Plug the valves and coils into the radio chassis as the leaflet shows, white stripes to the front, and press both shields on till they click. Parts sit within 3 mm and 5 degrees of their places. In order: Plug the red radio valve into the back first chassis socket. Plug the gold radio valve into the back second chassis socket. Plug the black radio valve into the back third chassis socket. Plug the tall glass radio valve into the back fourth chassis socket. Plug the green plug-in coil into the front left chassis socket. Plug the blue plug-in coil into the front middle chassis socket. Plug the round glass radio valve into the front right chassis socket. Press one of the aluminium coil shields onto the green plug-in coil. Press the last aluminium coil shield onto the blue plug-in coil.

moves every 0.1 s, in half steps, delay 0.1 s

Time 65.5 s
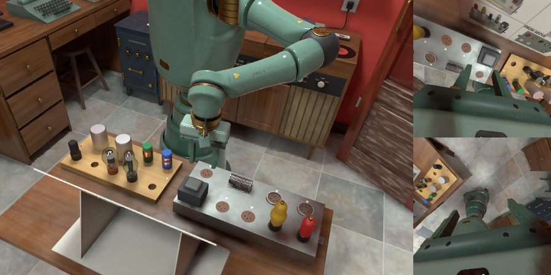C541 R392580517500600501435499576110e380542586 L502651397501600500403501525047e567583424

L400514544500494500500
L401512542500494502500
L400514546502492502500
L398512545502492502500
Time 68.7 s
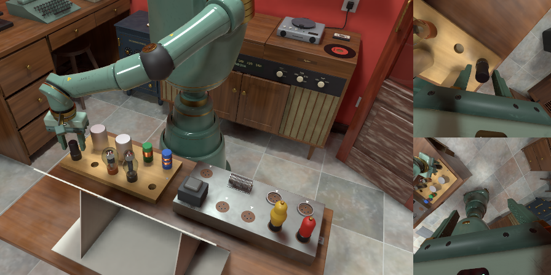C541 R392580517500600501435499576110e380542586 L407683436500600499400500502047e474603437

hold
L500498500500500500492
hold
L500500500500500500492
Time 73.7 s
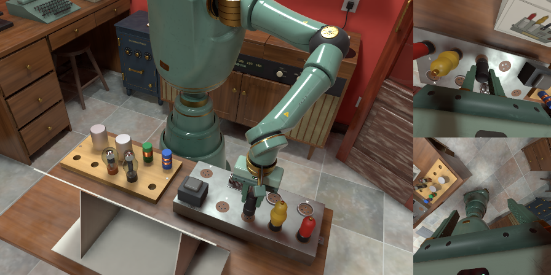C541 R392580517500600501435499576110e380543586 L540670382500600500407500536027e579583433

L502506500
L500508500
L500510500
L500510500
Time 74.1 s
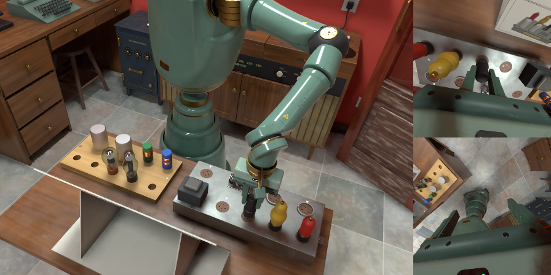C541 R392580517500600501435499576110e380543586 L541672381500600500407500536027e578584432

L500510500
L500514502
L500516502
L500516500
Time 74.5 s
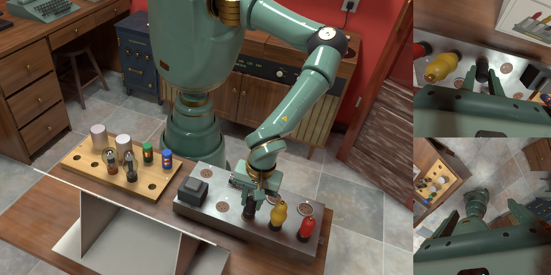C541 R392580517500600501435500576110e380543586 L541674381500600500407500536027e578584432

L500516500
L500520500
L500524500
L500528500
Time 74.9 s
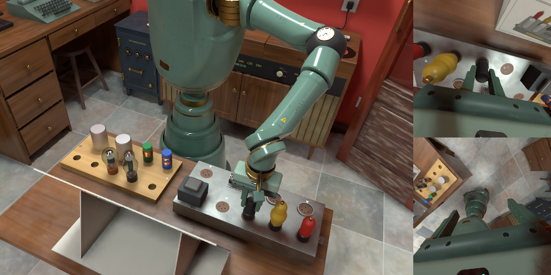C541 R392580517500600501435500576110e380543586 L540676381500600500407500536027e576584431

L500502498500500500500
L500502500
hold
L500502500500500500500
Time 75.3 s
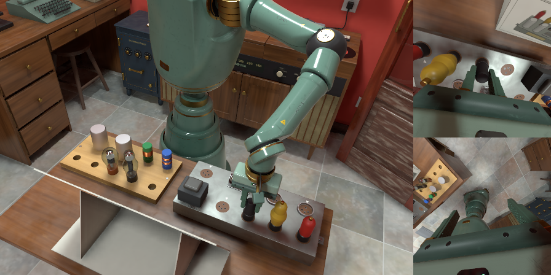C541 R392580517500600501435499576110e380543586 L540676381500600500407500536027e577584431

hold
hold
L500500500
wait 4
L500500500500500500520
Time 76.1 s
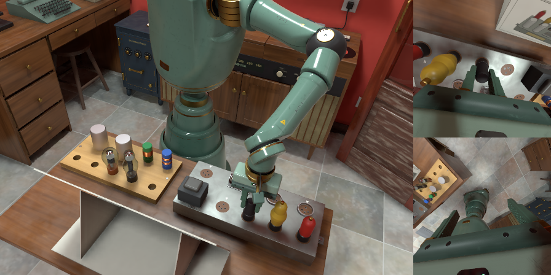C541 R392580517500600501435499576110e380543586 L540676381500600500407500536027e577584431

hold
hold
hold
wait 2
L500486502
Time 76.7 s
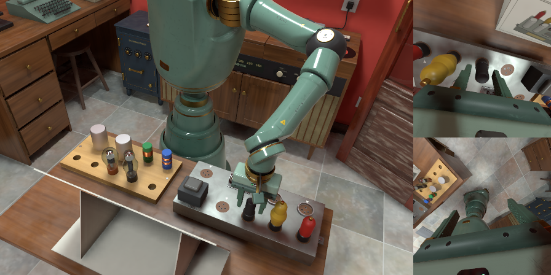C541 R392580517500600501435499576110e380543586 L540676381500600500407500536047e577584431

L497472504
L489452506500504500500
L476440511502506502500
L452446521502510500500
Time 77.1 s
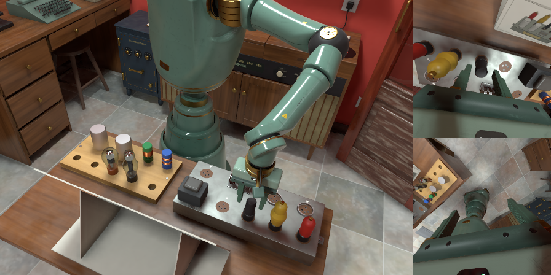C541 R392580517500600501435499576110e380543586 L539670382500600500407500537047e579583433

L429462530500516500500
L414478536500518500500
L407488539500520500500
L403492542500520500500
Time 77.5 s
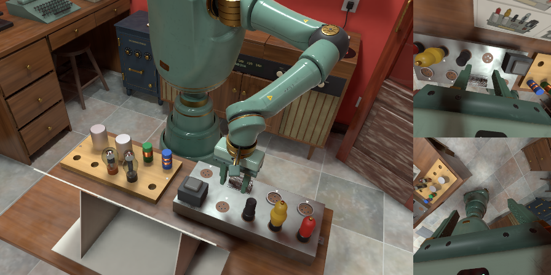C541 R392580517500600501435499576110e380543586 L526661388500600500412500547047e577583431

L403494542502520500500
L403492540502520500500
L405492540500522500500
L405492540500522502500
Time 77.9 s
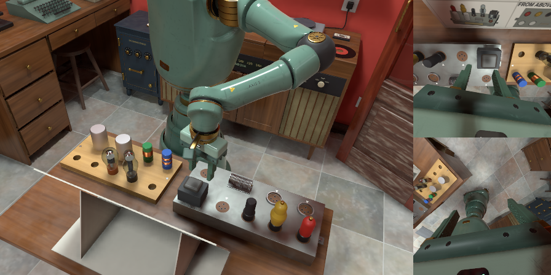C541 R392580517500600501435499576110e380543586 L502659397501600501421500561047e564586422

L405492542500520502500e430504467
L407492541500520500500
L405492540500520500500
L405496540500520500500
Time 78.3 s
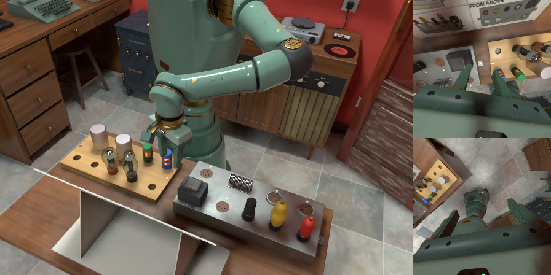C541 R392580517500600501435499576110e380543586 L484658405500600500430500572047e552587417

L405496540500520502500
L412500537500520502500
L422506535500518502500
L446512524500512502500
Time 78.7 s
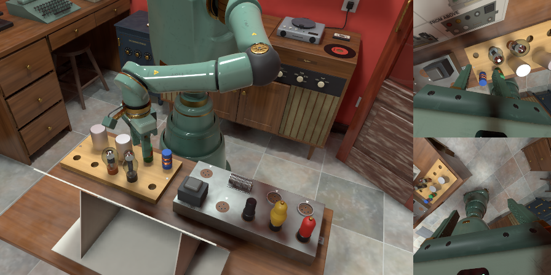C541 R392580517500600501435499576110e380543586 L463658413500600500442500581047e533589413

L474514512
L491510505502502500500
hold
hold
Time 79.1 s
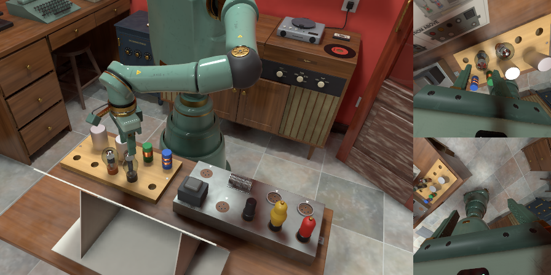C541 R392580517500600501435499576110e380543586 L455661417500600501447499585047e525591413

hold
L502510500
L502524500498500502500
L500542498
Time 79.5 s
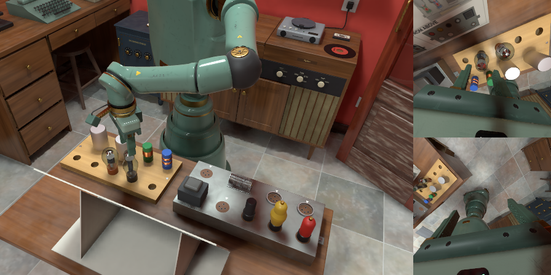C541 R392580517500600501435499576110e380543586 L455661417500600501447499585047e525591413

L500550498
L500544500
L500530500
L500514500498500500500
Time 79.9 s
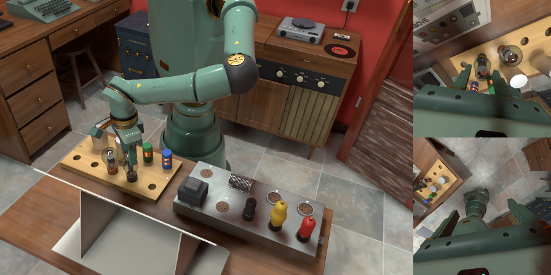C541 R392580517500600501435499576110e380543586 L455671416500600500447500585047e524596414

hold
hold
L502500500500500500492
hold
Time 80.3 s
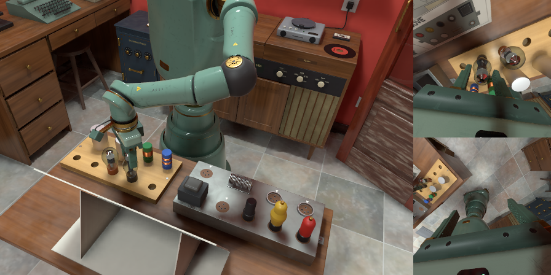C541 R392580517500600501435499576110e380543586 L455673416500600499447501585047e524597414

hold
L500498500500500500492
hold
L500498502500500500492
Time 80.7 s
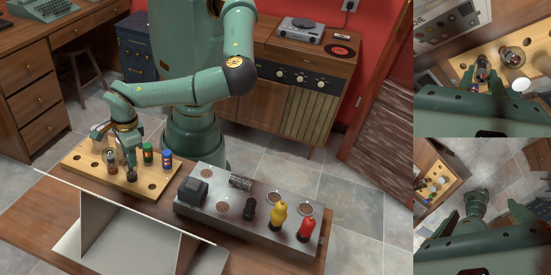C541 R392580517500600501435499576110e380543586 L455673416500600499447501585035e524597414

hold
hold
hold
hold
L500486500
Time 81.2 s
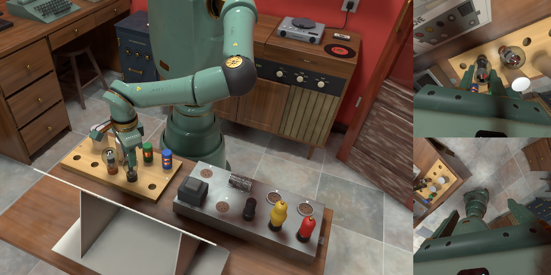C541 R392580517500600501435499576110e380543586 L455673416500600499447501585034e524597414

L502468498
L509448497500496500500
L517434496500492500500
L534430487500486500500
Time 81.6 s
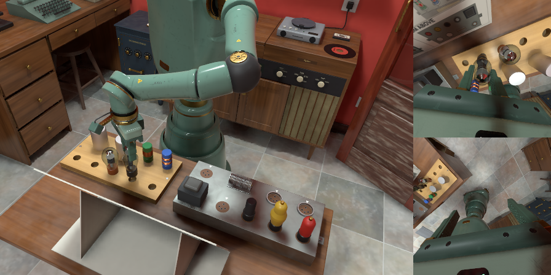C541 R392580517500600501435499576110e380543586 L457663415500600499445501583034e527592413

L554432478500478500500
L571440470502470500500
L580450467502464498500
L584458466500462498500
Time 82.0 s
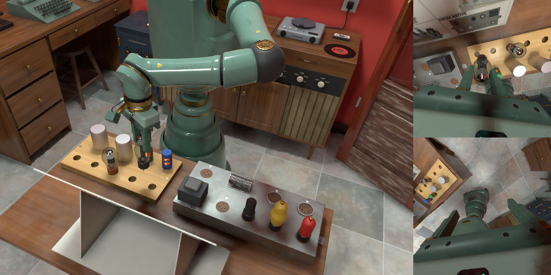C541 R392580517500600501435500576110e380543586 L469651411499600499431500572034e538587414

L584466468500464498500
L584470468500464498500
L586472466500462498500
L586478466500462500500
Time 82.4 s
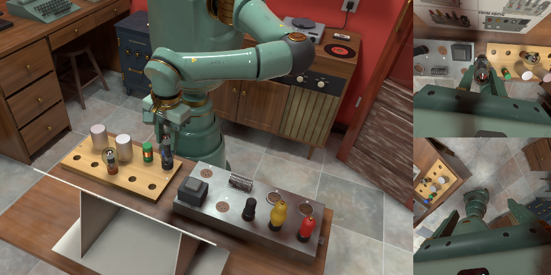C541 R392580517500600501435500576110e380543586 L486644403500600499414500551034e554583418

L584482464500464500500
L582488466500464498500
L582496468500464498500
L579508469500466500500
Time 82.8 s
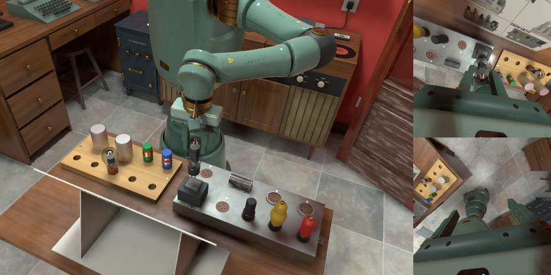C541 R392580517500600501435500576110e380543586 L504641396500600499403500525034e568582425

L571518472500470500500
L562534475500472498500
L549548481498478498500
L535560485498484500500
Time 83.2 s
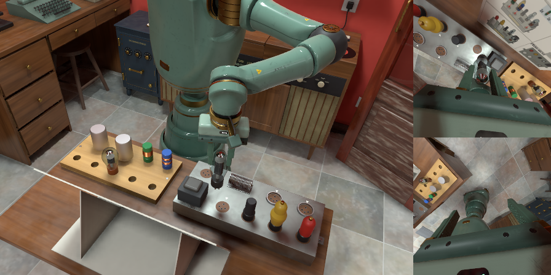C541 R392580517500600501435499576110e380543586 L519646390501600500400501503034e576582431

L522564491498490502500
L511554496
L504536499500500500500
L500518500
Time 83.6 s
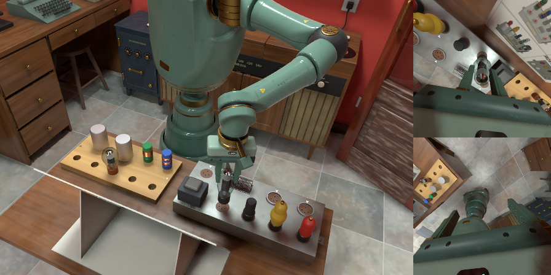C541 R392580517500600501435499576110e380543586 L523659388501600499400500496034e577583431

hold
hold
hold
L500500502
L499504504
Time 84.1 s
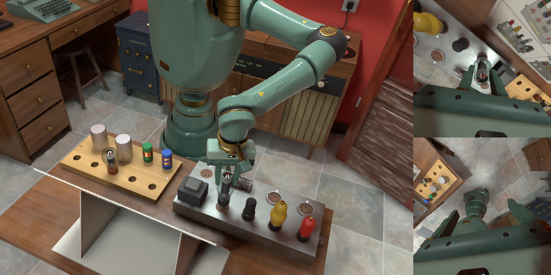C541 R392580517500600501435499576110e380543586 L523660388501600499400501497034e577583431

L499506504500498500500
L500508502
L500510500
L500510500
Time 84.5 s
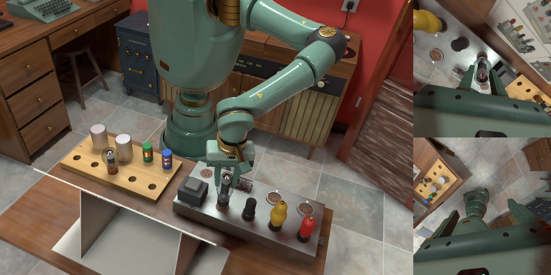C541 R392580517500600501435499576110e380543586 L523662389501600499400501496034e576583431

L500510500
L500512502
L500514502
L500516500
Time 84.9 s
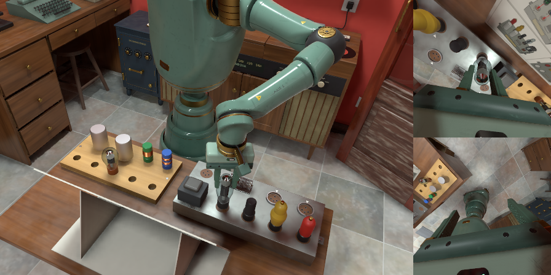C541 R392580517500600501435500576110e380543586 L523664389501600499400501496034e576583430

L500516500
L500518500
R500500498 L500522500
L500526500
